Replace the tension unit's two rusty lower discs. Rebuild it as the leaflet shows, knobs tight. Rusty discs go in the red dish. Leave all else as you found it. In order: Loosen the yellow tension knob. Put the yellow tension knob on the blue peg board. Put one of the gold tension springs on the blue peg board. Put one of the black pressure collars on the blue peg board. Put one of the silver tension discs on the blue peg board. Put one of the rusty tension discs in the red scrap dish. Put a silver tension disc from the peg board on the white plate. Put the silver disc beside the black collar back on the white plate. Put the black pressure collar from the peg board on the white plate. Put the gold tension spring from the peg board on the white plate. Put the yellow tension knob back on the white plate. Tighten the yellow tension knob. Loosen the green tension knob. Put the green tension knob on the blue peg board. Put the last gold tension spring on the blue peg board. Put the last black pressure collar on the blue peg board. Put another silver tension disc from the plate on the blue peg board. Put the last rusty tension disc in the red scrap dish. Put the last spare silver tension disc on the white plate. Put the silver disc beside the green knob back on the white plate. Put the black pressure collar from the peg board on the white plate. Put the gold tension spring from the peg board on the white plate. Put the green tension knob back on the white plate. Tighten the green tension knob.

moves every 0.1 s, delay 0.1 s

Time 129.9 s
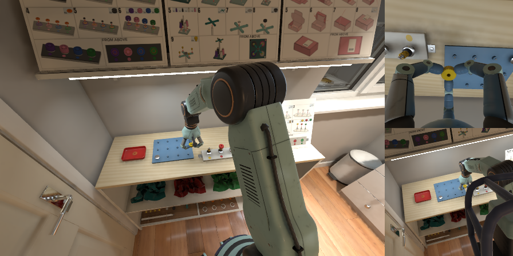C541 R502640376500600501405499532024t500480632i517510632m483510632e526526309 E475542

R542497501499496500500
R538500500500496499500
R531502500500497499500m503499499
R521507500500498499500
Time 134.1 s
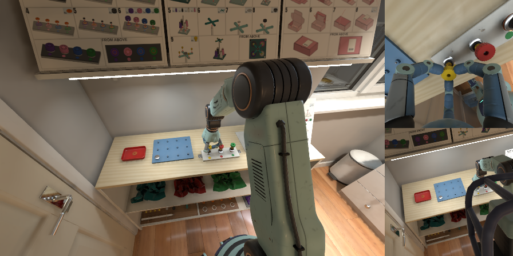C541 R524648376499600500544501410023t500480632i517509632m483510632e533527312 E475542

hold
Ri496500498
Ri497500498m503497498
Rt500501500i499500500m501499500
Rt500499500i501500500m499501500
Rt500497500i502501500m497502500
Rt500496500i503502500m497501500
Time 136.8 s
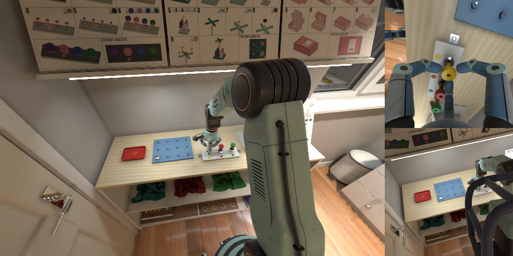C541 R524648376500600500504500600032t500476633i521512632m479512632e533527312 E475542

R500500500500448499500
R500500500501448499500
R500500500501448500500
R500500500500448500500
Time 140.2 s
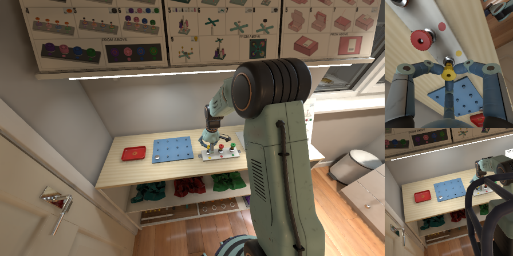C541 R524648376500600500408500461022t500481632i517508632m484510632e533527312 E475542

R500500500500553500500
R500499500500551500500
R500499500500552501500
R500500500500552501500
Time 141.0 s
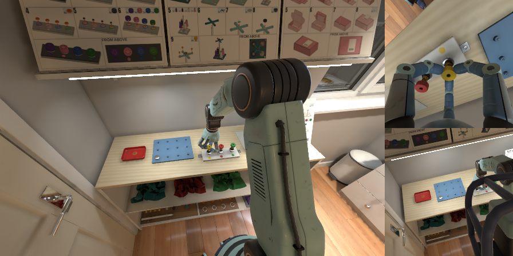C541 R524648376499600500452500588022t500481632i517508632m484510632e533527312 E475542

R500499500500552501500
R500500500500552501500
R500499500499552500500
R500499500499552500500
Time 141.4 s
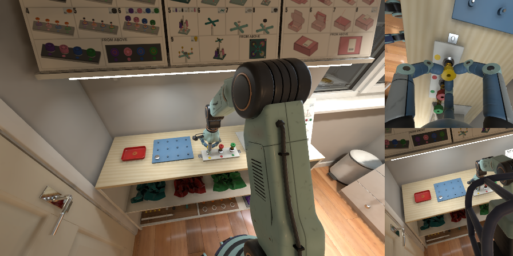C541 R524648376499600500528500596022t500481632i517508632m484509632e533527312 E475542

R500500500500552501500
R500500500500553501500
R500499500500552500500
R499499500500552500500
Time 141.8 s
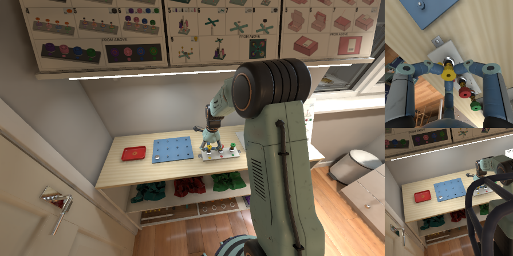C541 R524648376499600500592501539022t500481632i517508632m484509632e533527312 E475542

R499500500500551500500
R500500500500552500500
R500499500500553501500
R500499500500552501500
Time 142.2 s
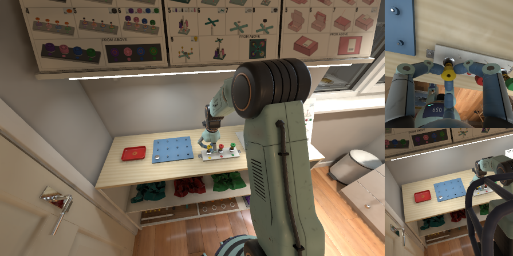C541 R524648376500600500596501472022t500481632i517509632m484509632e533527312 E475542

R500500500499551500500
R499500500499551500500
R500500501500548500500
R500500501500530500500
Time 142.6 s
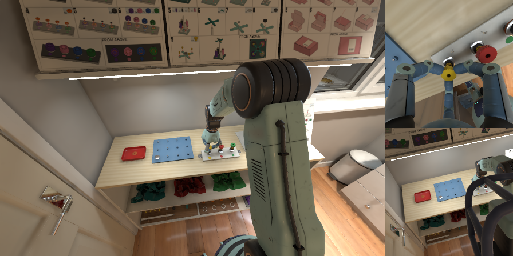C541 R524648376500600500542501409022t500481632i517509632m484509632e533527312 E475542

R500499500500510500500
hold
Ri491497495m507493495
Rt500504498i493498496m505495496
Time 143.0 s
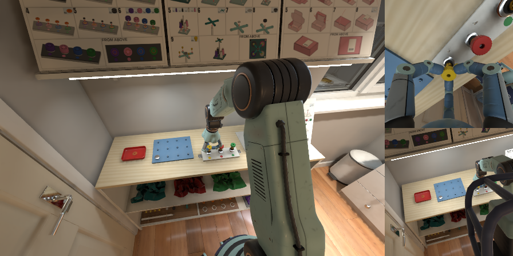C541 R524648376500600500533501406022t500481632i517509632m484509632e533527312 E475542

Rt500501499i498499499m502498499
Rt500499500i501500500m500501500
Rt500497500i503501500m498502500
Rt500496500i503502500m497502500
hold
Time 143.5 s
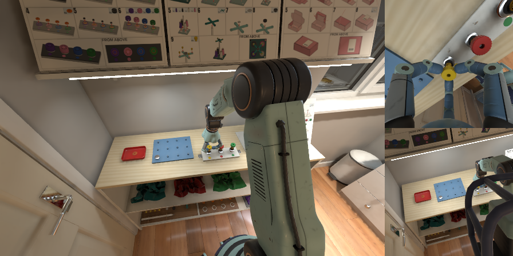C541 R524648376500600501534501406026t500478632i519510633m482511633e533527312 E475542

Ri502501500m498501500
Ri501501500m498501500
R500500500500497500500i501501500
R500500500500479500500
R500500500500459500500
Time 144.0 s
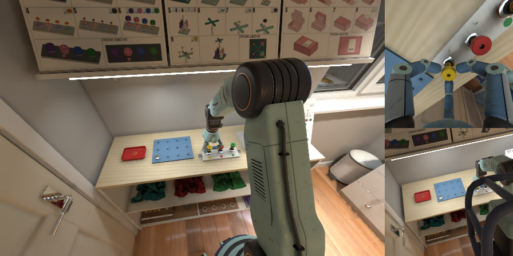C541 R524648376500600500535501406032t500476632i521511633m479512633e533527312 E475542

R500500500500450500500
R500500501500448500500
R500500501501449500500
R500499500501449500500
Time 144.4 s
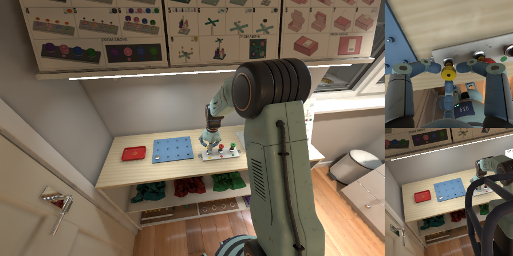C541 R524648376499600500587501450033t500476632i521512633m479512633e533527312 E475542

R500499499500449499500
R500500500500447499500
R500500501500448500500
R500500500500448500500
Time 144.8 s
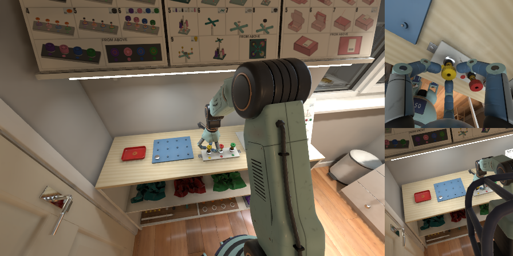C541 R524648376500600500597500526033t500476632i521512633m479512633e533527312 E475542

R500500500501449500500
R500500500501448500500
R500500500500448500500
R500500500500448499500
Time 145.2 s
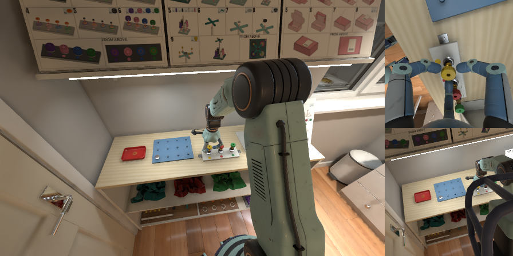C541 R524648376499600500551500586033t500476632i521512633m479512633e533527312 E475542

R500500500500449499500
R500500500500448500500
R500500500500449500500
R500500500501449500500
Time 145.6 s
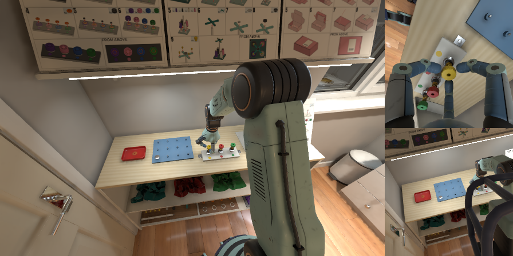C541 R524648376500600500475500597033t500476632i521512633m479512633e533527312 E475542

R500500500501448500500
R500500500500448499500
R500500500500448499500
R500500500500449500500
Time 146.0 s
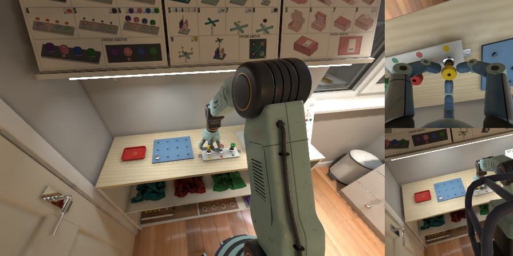C541 R524648376500600500409500542033t500476632i521512633m479512633e533527312 E475542

R500500500501448500500
R500500500501448499500
R500500500500449499500
R500500500500449500500
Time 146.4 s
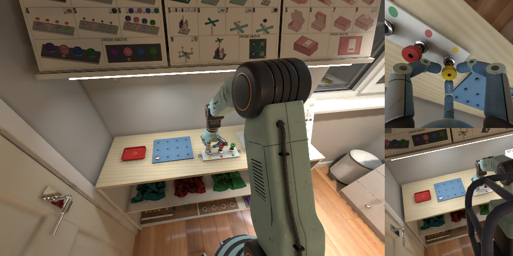C541 R524648376500600500403500475033t500476632i521512633m479512633e533527312 E475542

R500500500501448500500
R500500500501448499500
R500500500500449499500
R500500500500451500500
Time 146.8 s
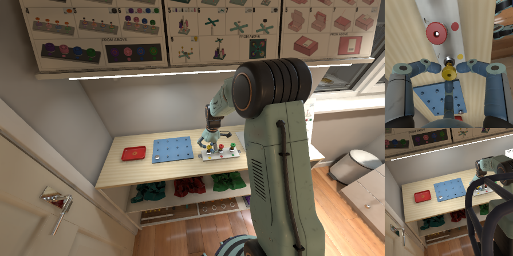C541 R524648376500600501448500415033t500476632i521512633m479512633e533527312 E475542

R500500500500470500500
hold
hold
hold
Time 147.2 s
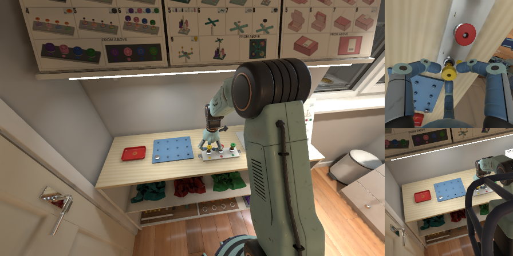C541 R524648376500600500492500400033t500476632i521512633m479512633e533527312 E475542

Rt500505501i495498500m504497500
hold
Rt500505500i495498500m504497500
Rt500504500i498499500m505498500
Rt500500498i498498498m503499498
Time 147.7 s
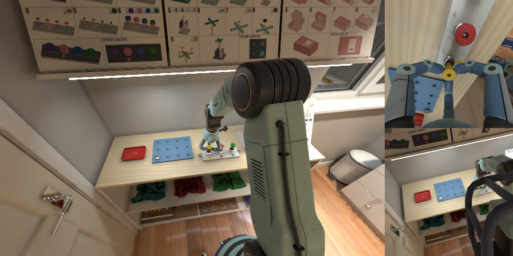C541 R524648376500600500492500400024t500481633i517510633m482510633e533527312 E475542

Rt500502497i494496496m506497496
Rt500503497i493496495m506496495
hold
R500499500500511500500i494497497
R500499500500532500500
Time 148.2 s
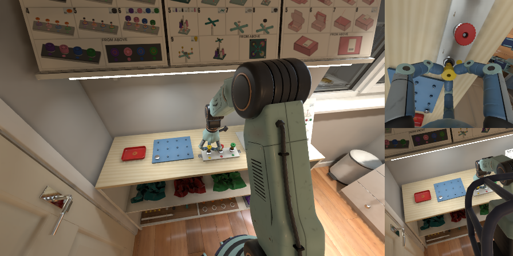C541 R524648376500600500492500400023t500480632i517509632m483509632e533527312 E475542

R500500501500546500500
R500500501500551501500i493497496
R500499500500552501500t500504498i492497496m506496496
R500499500500552500500i491496495m507495496
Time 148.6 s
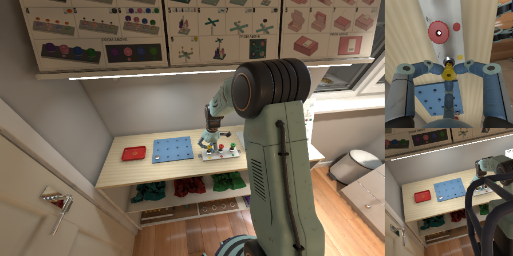C541 R524648376499600501429500429023t500481632i517509632m484510632e533527312 E475542

R500500500499552500500t500505497m508495495
R500500500499552501500
R500499501500552501500m507495495
R500499500500551500500
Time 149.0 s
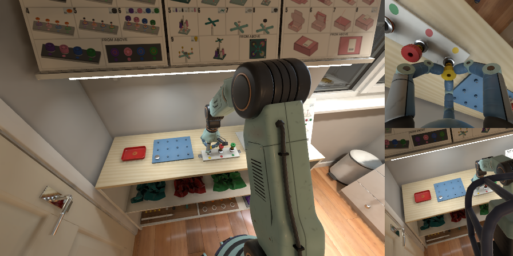C541 R524648376500600500400500491022t500481632i517509632m484510632e533527312 E475542

R500500500499552500500
R500500500499552501500
R500499500500551501500
R500499500500552500500
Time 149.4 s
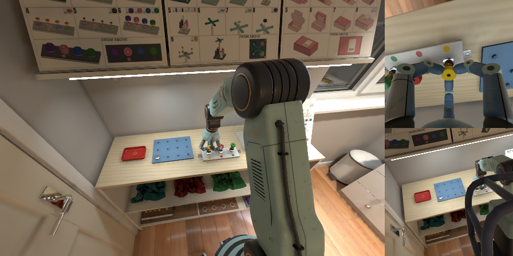C541 R524648376500600500423500563022t500481632i517509632m484509632e533527312 E475542

R500500500500552500500
R500500500500551501500
R500499500500552501500
R500499500499551500500
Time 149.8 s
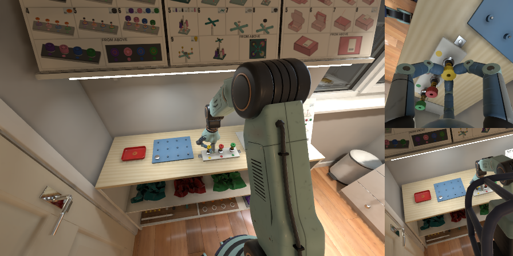C541 R524648376499600500490500599022t500481632i517508632m484509632e533527312 E475542

R500500500499552500500
R500500500500552500500i490497495m506494496
R500499500500553501500
R500500500500553501500
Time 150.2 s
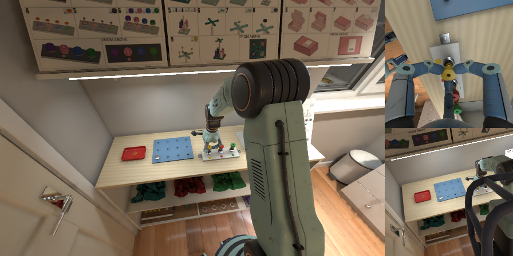C541 R524648376500600500562500578022t500481632i517509632m484509632e533527312 E475542

R500500500500553500500
R500500500500552500500
R500500500500552500500
R500500500500552501500
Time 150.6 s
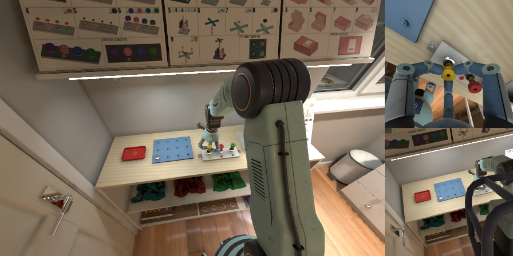C541 R524648376500600500600500501022t500481632i516509632m483508632e533527312 E475542

R500500500500552501500
R500500500499552500500
R499500500499552500500
R499500500500551500500
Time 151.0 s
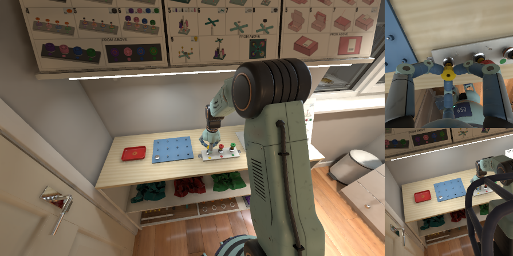C541 R524648376499600500578501437022t500481632i516509632m483508632e533527312 E475542

R500500500500540500500t500504498i492496494m508495495
R500500501500519500500
R499500501500505500500
hold
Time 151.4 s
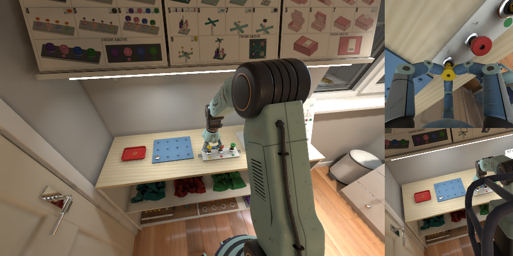C541 R524648376500600500533500406022t500481632i516509632m483509632e533527312 E475542

hold
Rt500502499i496498498m504497498
Rt500499500i499500500m501500500
Rt500498500i502501500m498501500
Rt500496500i503502500m496502500
R500500500
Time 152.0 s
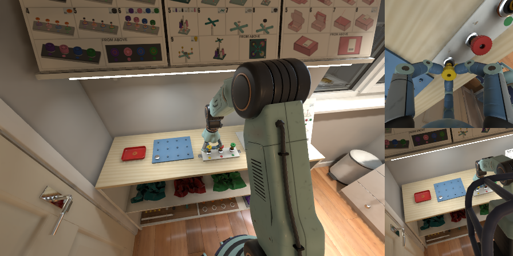C541 R524648376500600500533500406026t500479632i518510632m482510632e533527312 E475542

hold
Ri501501500
Ri501501500
R500500500500489500500t500499501m499501500
R500500500500468500500
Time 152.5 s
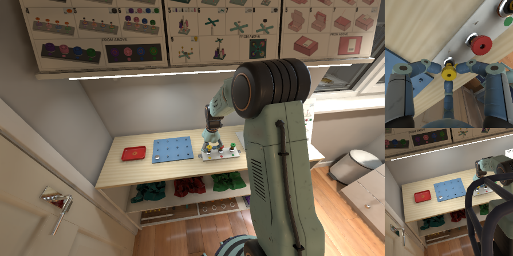C541 R524648376500600500533500406031t500476632i520512632m479511632e533527312 E475542

R500500500500453500500i501500500
R500499500501449500500
R500499500501448500500
R500499500500448499500
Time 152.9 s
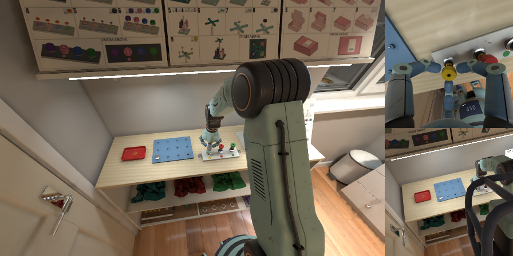C541 R524648376499600500581501441033t500475633i521512632m478512632e533527312 E475542

R500500500500448499500
R500500500500449500500
R501500500500448500500
R500500500500449500500
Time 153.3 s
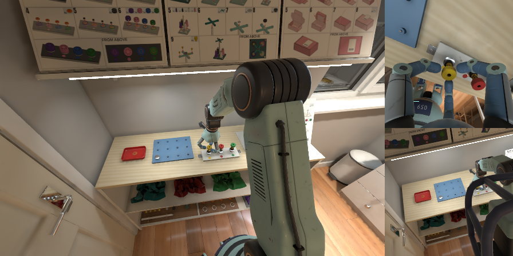C541 R524648376500600500599500516033t500475633i521512632m478512632e533527312 E475542

R500500500501448500500
R500500500501447500500
R500500500500448499500
R500500500500448499500
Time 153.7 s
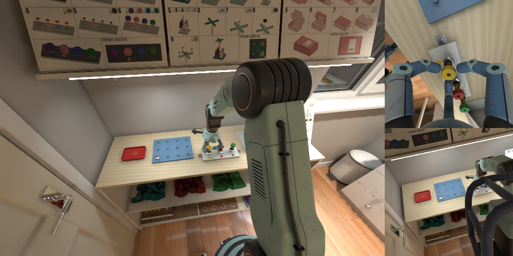C541 R524648376499600501559500581033t500475633i521512632m478512632e533527312 E475542

R500500501500448500500
R500500500500449500500
R500500500500448500500
R500500500500449499500
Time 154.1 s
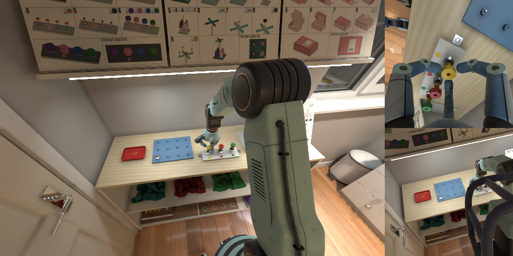C541 R524648376499600500475500597033t500475633i521512632m478512632e533527312 E475542

R500500500501449499500
R500500500501447500500
R500500500500449500500
R500500500500448499500
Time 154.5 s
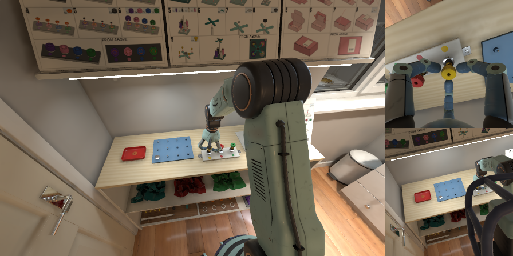C541 R524648376500600500420499560033t500475633i521512632m478512632e533527312 E475542

R500500500500448499500
R500500500500448500500
R500500500500448500500
R500500500501449500500
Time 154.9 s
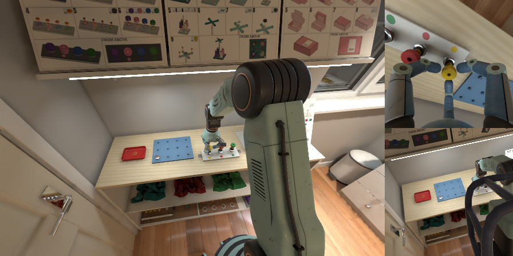C541 R524648376500600500401500485033t500475633i521512632m478512632e533527312 E475542

R500500500501448500500
R500500500501448499500
R500500500501449499500
R500500500500448499500
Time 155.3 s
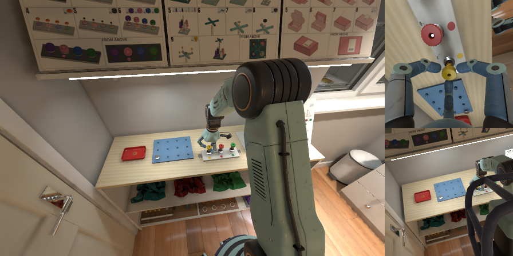C541 R524648376500600501440500420033t500475633i521512632m478512632e533527312 E475542

R500500500500460500500
R500500500500481500500
hold
R500500500500500500500
